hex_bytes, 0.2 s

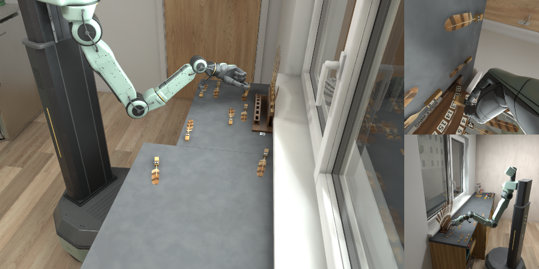R 218 782 1534, 84 36 -40, 36 17 92, 2, tips 20 41 148, 21 70 150, 8 54 75, -13 52 67. Base. Camera 1643, 0 57 82, 100 -1 0

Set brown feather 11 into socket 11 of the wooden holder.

7699F383C72064D5FFFFF800800800800800800800800800800800800800800800
